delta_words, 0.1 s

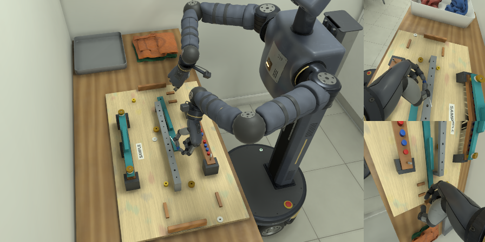R 18 1011 1145, 14 70 70, -62 61 -49, 8, tips 18 30 106, 18 64 107, 6 44 74, -10 40 66, -22 39 60. L -3 1027 771, -67 73 -13, -58 -39 71, 2, tips 18 -34 106, 19 -57 108, 6 -45 62, -10 -43 56, -22 -42 51. Base. Camera 1143, 1 75 67, 100 -1 0

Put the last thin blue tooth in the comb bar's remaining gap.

R right 0 open 1t500499500i500501500m500500500r500500500l500500500 L right 4 up 3 near 7 tipaway 8 ccw 10 tipleft 7 close 2t500496498i501505497m500500500r500500500l500500500 B500500500
